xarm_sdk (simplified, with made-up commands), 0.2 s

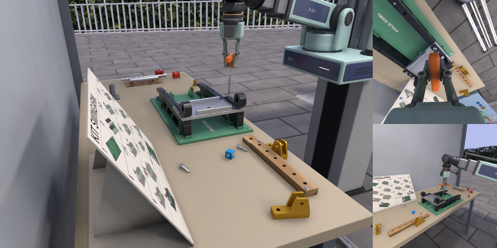R 563 131 1017, 1 2 -100, -77 64 0, 16. Base. Camera 1010 989 1237, -28 -86 -43, -95 32 -3
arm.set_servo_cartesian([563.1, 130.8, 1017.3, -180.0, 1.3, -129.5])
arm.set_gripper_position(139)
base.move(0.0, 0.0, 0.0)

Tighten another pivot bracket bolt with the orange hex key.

arm.set_servo_cartesian([565.2, 129.8, 1017.3, -180.0, 1.3, -96.3])
arm.set_gripper_position(0)
base.move(0.0, -0.1, 0.0)
